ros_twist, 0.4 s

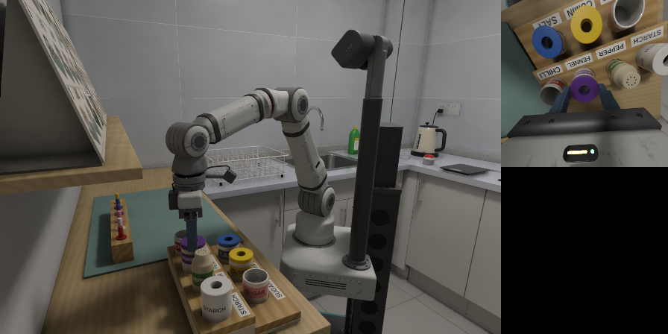R 336 500 120, 0 1 -100, -39 92 1, 53. Base. Camera 84 1053 435, 20 -95 -24, -98 -21 0

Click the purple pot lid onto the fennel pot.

twist: {linear: {x: 0.001, y: 0.001, z: -0.024}, angular: {x: 0.00, y: 0.00, z: 0.00}}
gripper: {position: 0.064}
cmd_vel: {linear: {x: 0.000, y: 0.000}, angular: {z: 0.000}}
